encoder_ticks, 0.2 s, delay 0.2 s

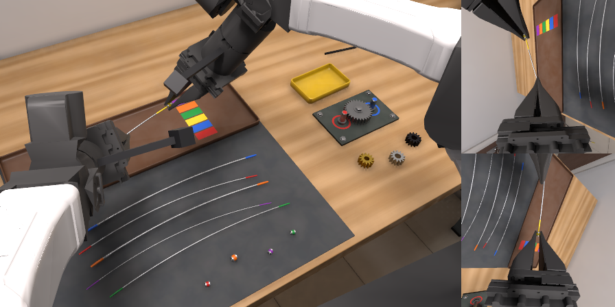R joints 31 39 55 57 80 97, 494 50 200, 31 39 -87, 82 36 45, 7. L joints 15 -7 128 8 86 106, 454 136 198, 72 -27 -64, -68 -10 -73, 0. Camera 6 203 713, 55 -30 -78, -41 -91 5
2406,2496,2673,2701,2960,3153,7,2224,1973,3509,2137,3031,3258,0

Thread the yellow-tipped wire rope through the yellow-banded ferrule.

2406,2496,2673,2701,2960,3153,0,2230,1983,3502,2139,3035,3262,0
